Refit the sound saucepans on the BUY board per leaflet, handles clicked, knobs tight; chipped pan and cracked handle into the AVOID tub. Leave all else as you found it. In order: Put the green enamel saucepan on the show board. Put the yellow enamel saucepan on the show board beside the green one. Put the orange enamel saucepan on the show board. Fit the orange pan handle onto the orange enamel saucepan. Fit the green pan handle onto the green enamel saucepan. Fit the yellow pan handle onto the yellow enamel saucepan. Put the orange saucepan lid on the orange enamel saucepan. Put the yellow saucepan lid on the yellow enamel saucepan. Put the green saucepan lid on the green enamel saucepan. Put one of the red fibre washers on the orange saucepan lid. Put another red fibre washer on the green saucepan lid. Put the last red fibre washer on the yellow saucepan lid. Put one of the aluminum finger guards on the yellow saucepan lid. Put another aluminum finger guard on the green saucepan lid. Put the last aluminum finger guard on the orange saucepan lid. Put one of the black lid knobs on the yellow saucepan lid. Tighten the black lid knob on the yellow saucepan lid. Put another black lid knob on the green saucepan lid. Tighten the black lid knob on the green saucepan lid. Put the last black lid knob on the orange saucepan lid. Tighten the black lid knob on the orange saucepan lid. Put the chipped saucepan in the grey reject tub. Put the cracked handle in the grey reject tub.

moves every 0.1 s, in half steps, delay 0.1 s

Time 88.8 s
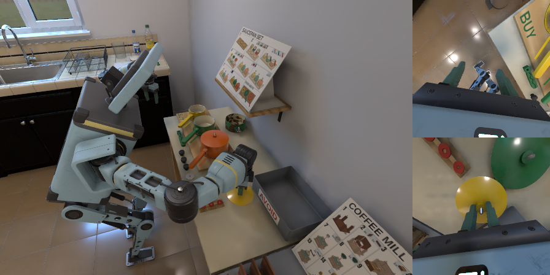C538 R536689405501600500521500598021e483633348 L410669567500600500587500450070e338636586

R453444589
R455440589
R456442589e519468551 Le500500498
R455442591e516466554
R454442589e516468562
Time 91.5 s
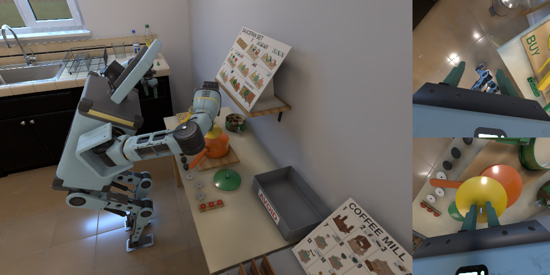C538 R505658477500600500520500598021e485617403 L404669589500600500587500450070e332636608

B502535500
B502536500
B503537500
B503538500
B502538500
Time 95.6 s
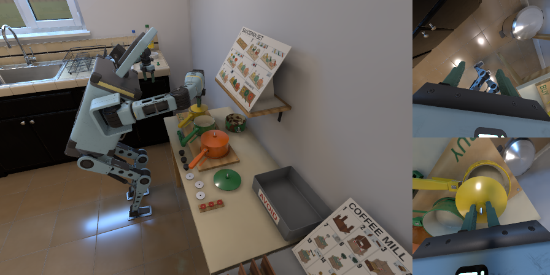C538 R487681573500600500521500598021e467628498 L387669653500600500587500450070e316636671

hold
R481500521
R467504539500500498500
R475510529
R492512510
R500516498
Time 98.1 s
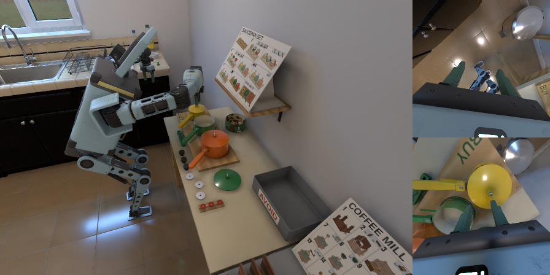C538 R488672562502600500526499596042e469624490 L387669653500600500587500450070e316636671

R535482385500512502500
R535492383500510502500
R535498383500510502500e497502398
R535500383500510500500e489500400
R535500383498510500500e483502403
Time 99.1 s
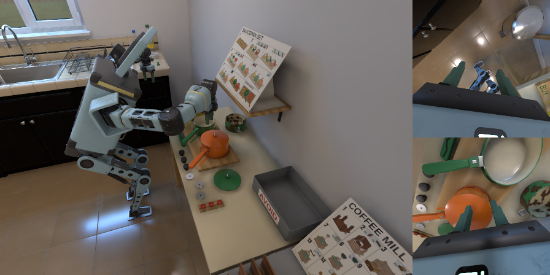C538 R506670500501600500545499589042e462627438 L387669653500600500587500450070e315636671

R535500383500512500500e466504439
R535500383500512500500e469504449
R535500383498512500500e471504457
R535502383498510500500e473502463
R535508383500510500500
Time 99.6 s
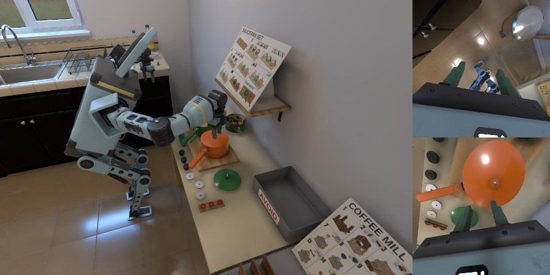C538 R516670467501600500554499584042e453628424 L387669653500600500587500450070e316636671

R535518385500512500500
R533538391498512500500
R531556399498512500500
R527572409498512500500
R522580423500510500500
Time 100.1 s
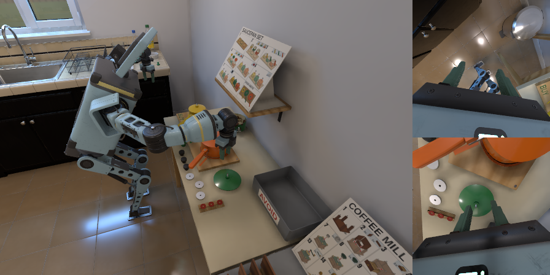C538 R525682438500600500563500577042e450633419 L387669653500600500587500450070e316636671

R516572446500508500500
R509554470
R504532488498502498500
R502512498
hold
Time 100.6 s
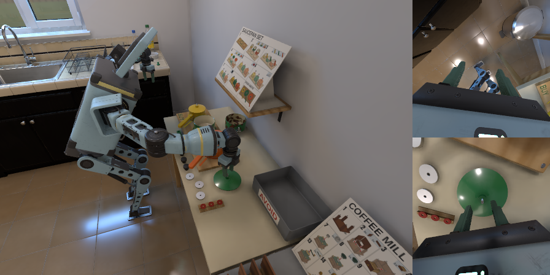C538 R527694430500600500567500574042e450638420 L387669653500600500587500450070e316636671

hold
hold
R500518506500500500494
R498538510
R498544508
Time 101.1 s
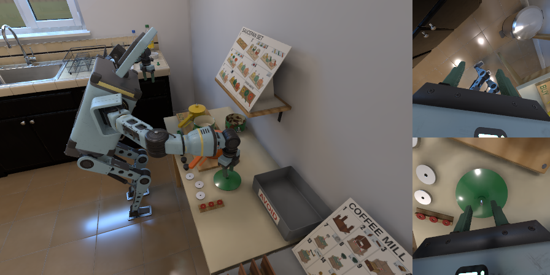C538 R527698431500600500567500575042e451639420 L387669653500600500587500450070e316636671

R500536502
R500520500
R500506500
hold
R500500500500500500464
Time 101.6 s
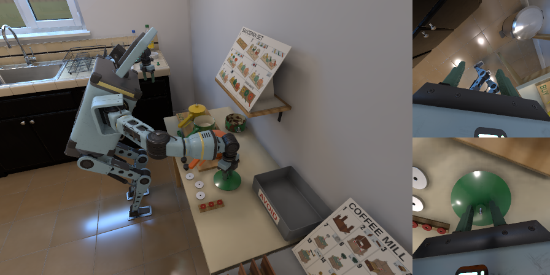C538 R527703432500600500567500574036e451641420 L387669653500600500587500450070e316636671

hold
hold
hold
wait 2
R500474502
R500446506
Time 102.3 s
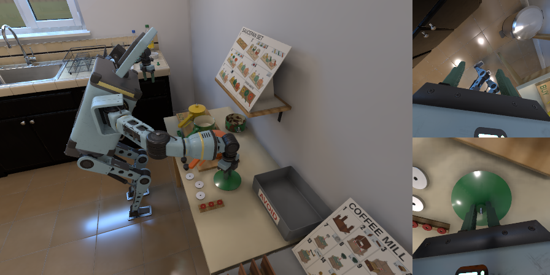C538 R527702432500600500567500575021e451640420 L387669653500600500587500450070e316636671

R493416524e498466496
R487396546e496462498
R484388558e500464502
R482392562e504462510
R480402573e506462514
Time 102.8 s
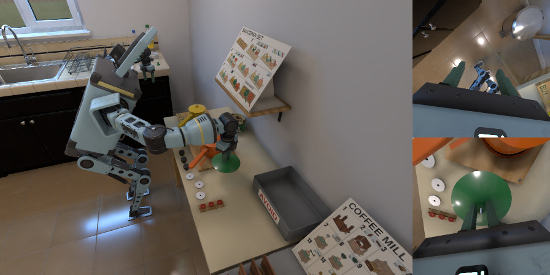C538 R523673445500600500567500575021e450631420 L387669653500600500587500450070e316636671

R476416587
R469440601
R467462611502500500500
R467482617
R467494619
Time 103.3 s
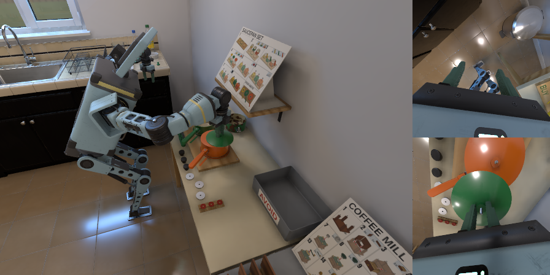C538 R514662474500600500567500575021e455626427 L387669653500600500587500450070e316636671

R465498621e527488545
R465498619e529488551
R465500619e528488557
R465506617e528490563
R465516615e528498567
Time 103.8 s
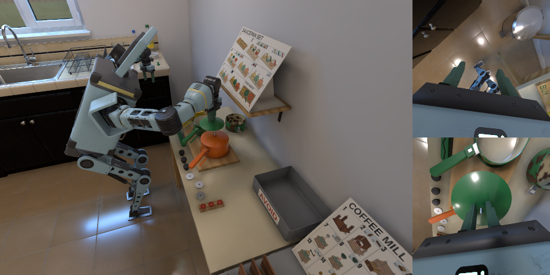C538 R505663507500600500567500574021e463623441 L387669653500600500587500450070e316636671

R467526613e526504569
R469544605e524510569
R471556589e520518563
R480552561e513520540
R489538532e505516520
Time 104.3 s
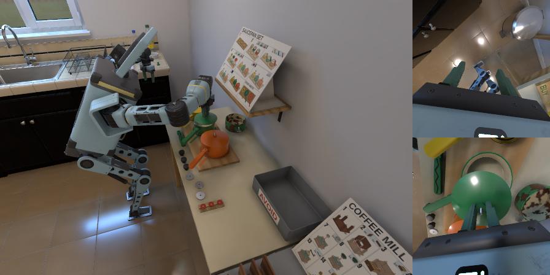C538 R498676531500600500567500575021e469627458 L387669653500600500587500450070e316636671

R498520510e504510510
R500508502e500502500
R500500500
R500500500
hold
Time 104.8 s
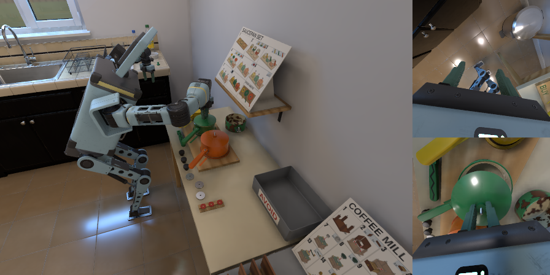C538 R498679531500600500567500574021e469628459 L387669653500600500587500450070e316636671

hold
hold
R493500520
R489504538
R491508530498500498500
R498510510
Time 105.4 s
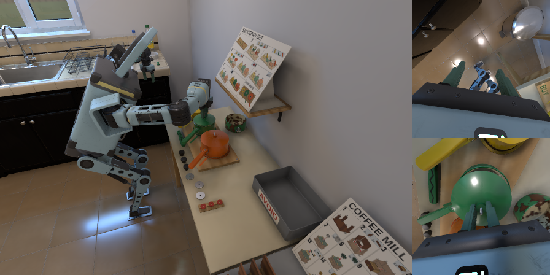C538 R496680537500600500567500574021e470628464 L387669653500600500587500450070e316636671

R500516500
R500518498
R500510500
hold
hold
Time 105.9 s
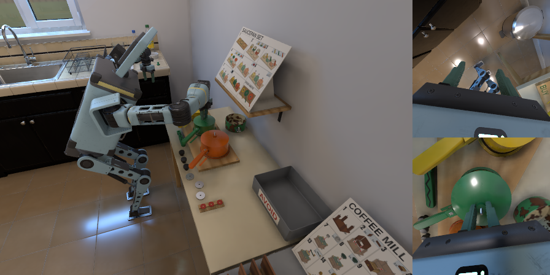C538 R496683537501600499567500574021e470630464 L387669653500600500587500450070e316636671

R500498500
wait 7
R500498500500500500515
R500500500
hold
hold
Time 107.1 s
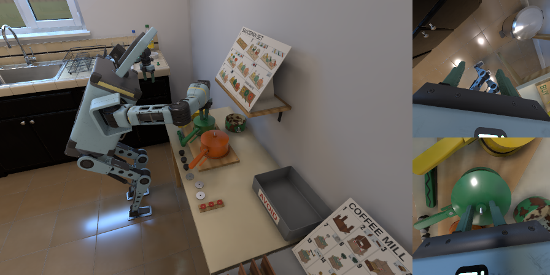C538 R496683537501600499567500574036e470630464 L387669653500600500587500450070e316636671

hold
R500486500
R500464500
R503450472500512500500
R510450428500530500506
R515462394502544500500
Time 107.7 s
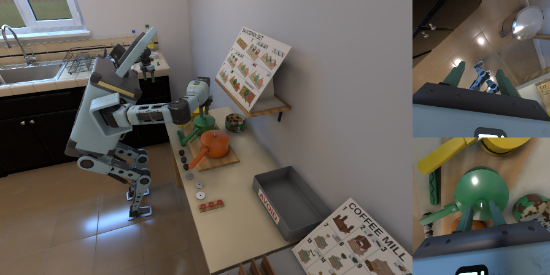C538 R497675532501600499572500570036e469626458 L387669653500600500587500450070e316636671

R517474380502550500500
R517486378500550500500e465494405
R517494378500546500500
R515498376500546502500
R515500376500548502500
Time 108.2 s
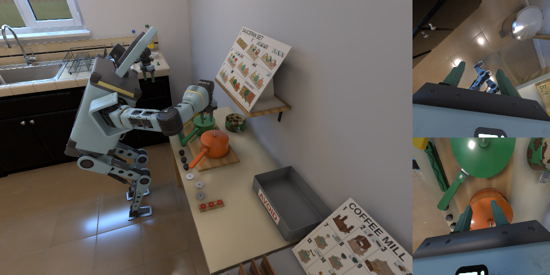C538 R502670496500600501596499527042e459626432 L387669653500600500587500450070e315636671

R517500376498548500500
R517500376498548500500
R517500376500548500500
R517500376500548500500
R517500376498548500500e457504459
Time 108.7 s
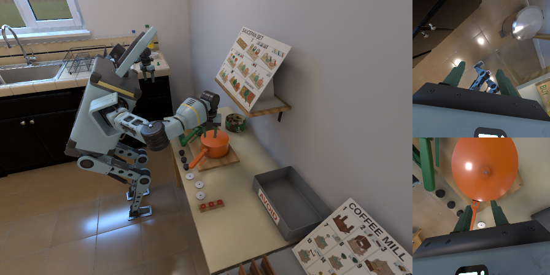C538 R506670461500600501598500480042e446630415 L387669653500600500587500450070e315636671

R517500376498550500500
R517500376500550500500
R515502376500548500500
R517510378498548500500
R517522380498550500500
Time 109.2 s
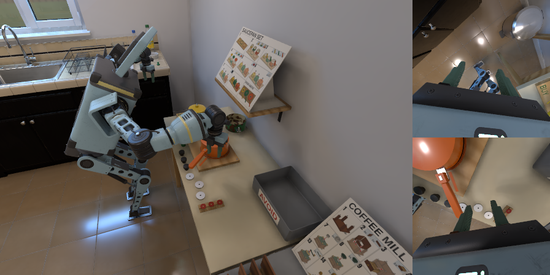C538 R511670431500600501581500441042e438632408 L387669653500600500587500450070e315636671

R515542388498552498500
R513564398498554498500
R513582410498552500500
R512592422498546500500
R510582442498536498500
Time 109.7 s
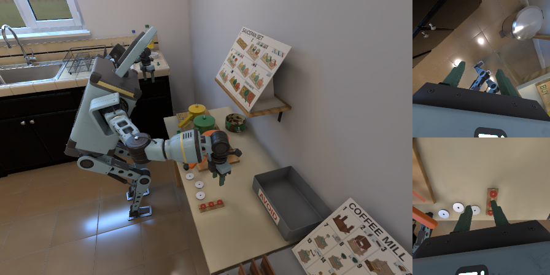C538 R514689400500600500539501408042e438637408 L387669653500600500587500450070e315636671

R507562466498522498500e512510506
R504538486498510498500e508504504
R502516498500504498500e504502500
hold
hold
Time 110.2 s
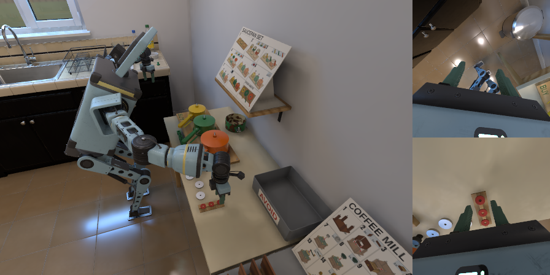C538 R515698396500600500529500404042e439638409 L387669653500600500587500450070e316636671

hold
R502520504498498500494
R504538506
R502542504500500502500
R500536500
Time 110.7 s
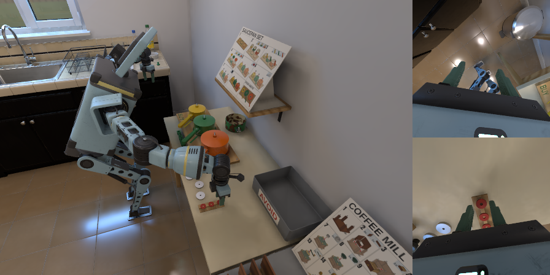C538 R516705396500600499529500404036e440640410 L387669653500600500587500450070e316636671

R500522500
hold
hold
R500500500500500500464
R500500500
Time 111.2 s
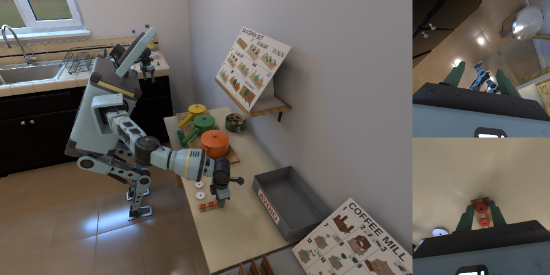C538 R516708396500600500529500404026e441641410 L387669653500600500587500450070e316636671

hold
hold
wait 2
R500476502
R500454512
R497448548
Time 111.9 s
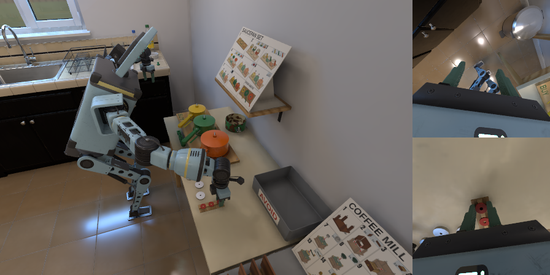C538 R516704397500600500529500404025e440639410 L387669653500600500587500450070e316636671

R492454586
R491458608
R491462614502500500500
R491464616
R491462614e518484512
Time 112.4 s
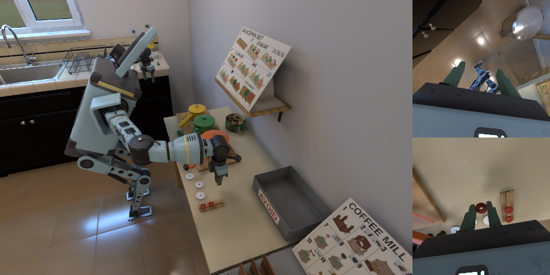C538 R514692422500600499529499404025e438637408 L387669653500600500587500450070e316636671

R493462614e525482519
R493462616e529484525
R491464616e533486529
R491462614e533482535
R491462614e537478541
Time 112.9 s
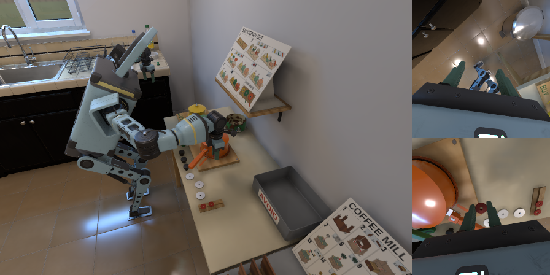C538 R511681454500600500529500404025e446632415 L387669653500600500587500450070e316636671

R491462614
R491464610
R491468604
R494486576
R497506546
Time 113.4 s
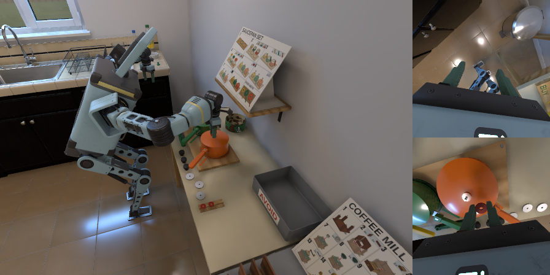C538 R509672483500600499529499404025e457627429 L387669653500600500587500450070e316636671

R499510520
R500506506
hold
hold
hold
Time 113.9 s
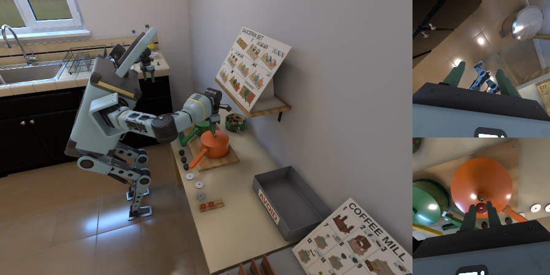C538 R508674487500600500529500404025e458628430 L387669653500600500587500450070e316636671

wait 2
R502502498
R508502498
R512502500
R512504500500500498500
R510504500
R510502498
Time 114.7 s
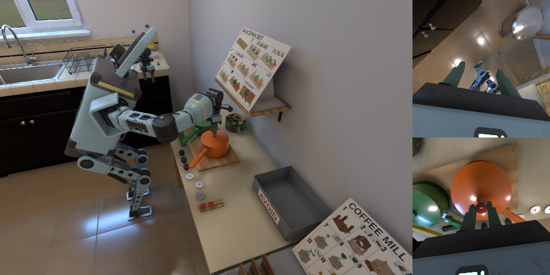C538 R511674487500600500529500404025e458628431 L387669653500600500587500450070e316636671

R510502500
R506504500
R500506500
R496506500
R496506500502500500500
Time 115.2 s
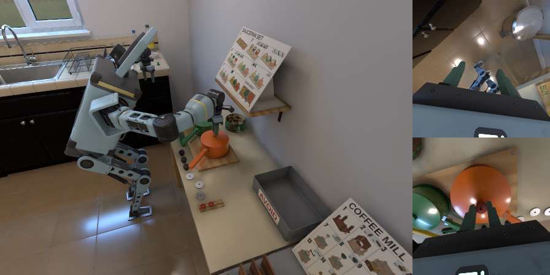C538 R512676487501600500529500404025e459629432 L387669653500600500587500450070e316636671

R498508500
R500510500
R500510498
R500510498
R500512500
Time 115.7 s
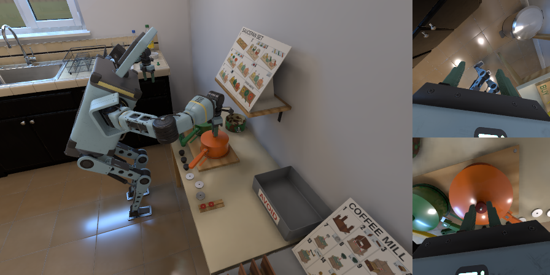C538 R512678487501600501529501404025e458630431 L387669653500600500587500450070e316636671

R500514500
R500512500
hold
hold
R500502500500500500511
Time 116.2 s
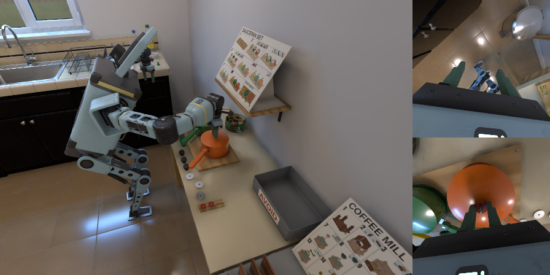C538 R512680487500600501529500404025e458631431 L387669653500600500587500450070e316636671

hold
hold
hold
R500496500
R500476498
R496454490500500500506e494478496
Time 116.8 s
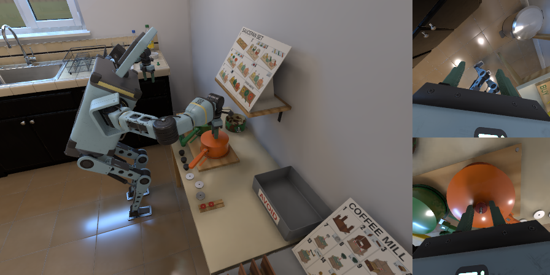C538 R512678487500600501529501404036e458630431 L387669653500600500587500450070e316636671

R481462453e475484465
R465486409e452504431
R455504385e432516414
R455510381e424516418
R461514381
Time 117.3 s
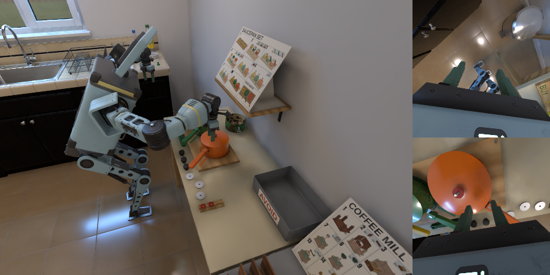C538 R503675463501600501529500404042e444630413 L387669653500600500587500450070e315636671

R471512379498500502500
R485514376
R504516374
R521516377
R533518379
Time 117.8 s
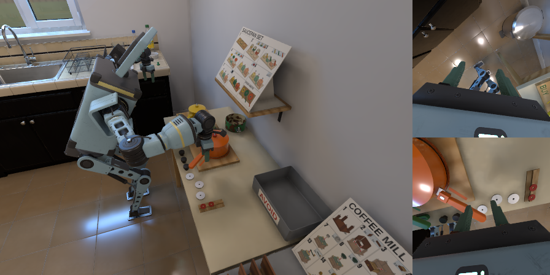C538 R501679429500600500529500404042e429635402 L387669653500600500587500450070e316636671

R533530381
R529540383
R515554390
R505564400498500500500
R500560428
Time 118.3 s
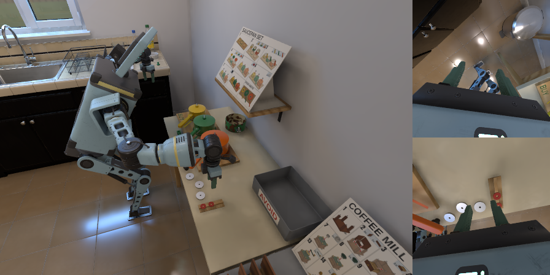C538 R506691398500600501529501404042e430638402 L387669653500600500587500450070e316636671

R499548460
R500528484
R500510496
hold
hold
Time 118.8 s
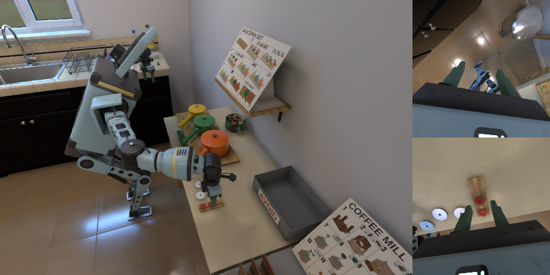C538 R506698393500600500529500404042e430639403 L387669653500600500587500450070e316636671

R502500500
hold
hold
hold
R498520504500500500494
R498540506
